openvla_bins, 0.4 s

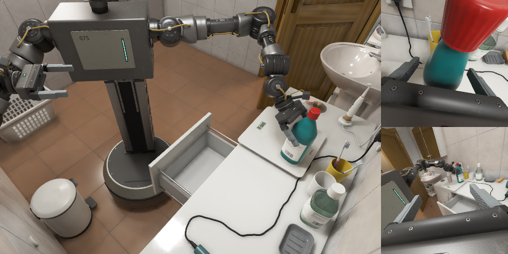R -380 -143 739, 98 -7 18, 17 77 -62, 110. L 423 29 900, 54 84 5, -73 50 -47, 110. Camera 1700, 1 -67 -74

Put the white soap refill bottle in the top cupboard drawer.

128 128 128 128 128 128 255 112 102 126 128 128 128 255
